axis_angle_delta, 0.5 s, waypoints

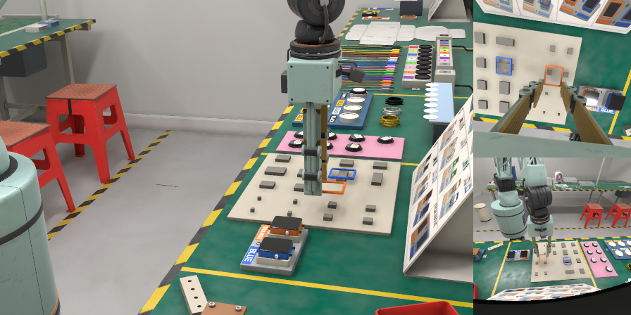R 331 -561 876, 2 -1 -100, -100 0 -2, 49. Camera -788 -753 1371, 89 28 -37, 28 -96 -4

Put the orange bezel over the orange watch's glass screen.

position: -9.8 4.6 -0.1; rotation: 0.50 0.87 -0.06 0.9; gripper: 4.6
